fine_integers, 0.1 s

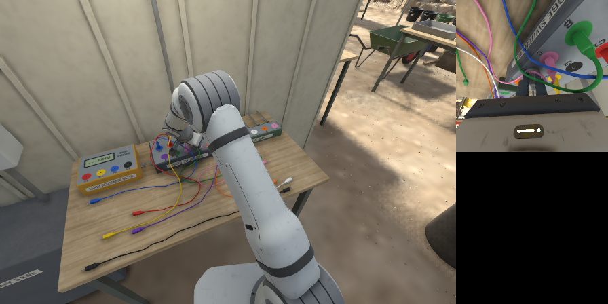R 683 220 80, 42 -25 -87, 52 85 1, 12. Base. Camera 4 143 731, 69 -7 -72, -9 -100 0
68333,21981,7994,7178,25370,-1817,1193,0,0,0

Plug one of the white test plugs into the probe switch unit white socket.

68331,21904,8052,7147,25369,-1920,2393,2,0,3
